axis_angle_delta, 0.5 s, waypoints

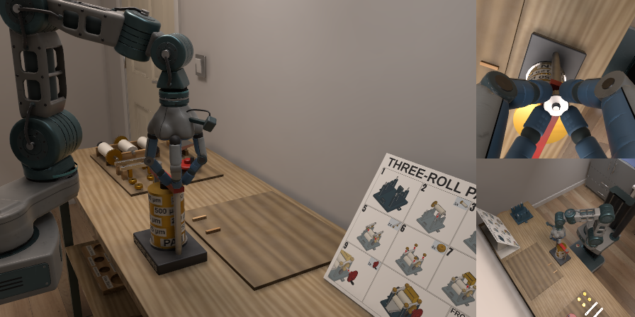R 412 -74 211, 0 0 -100, -92 40 0, 19, tips 0 -18 157, 18 0 157, 0 20 157, -20 0 157. Base. Camera 78 -904 562, 48 82 -33, 87 -50 1

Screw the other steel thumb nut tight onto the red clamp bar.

position: -0.1 0.1 0.4; rotation: 0.00 0.00 1.00 18.6; gripper: 2.4; thumb: 0.0 -0.4 0.0; index: 0.4 0.0 0.0; middle: 0.0 0.3 0.0; ring: -0.3 0.0 0.0
base: 0.0 0.0 0.0
